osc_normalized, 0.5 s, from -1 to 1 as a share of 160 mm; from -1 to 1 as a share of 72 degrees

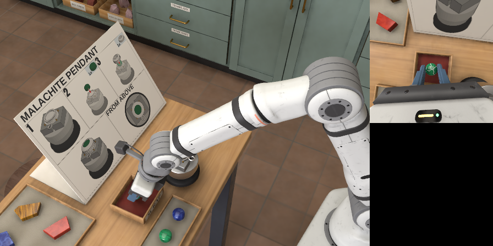R 569 285 50, 38 14 -92, 34 -94 0, 30. Camera 105 712 1039, 38 -53 -76, -81 -59 0

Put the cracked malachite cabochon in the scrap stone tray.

[-0.003, -0.003, -0.154, 0.000, 0.000, 0.000, 0.64]
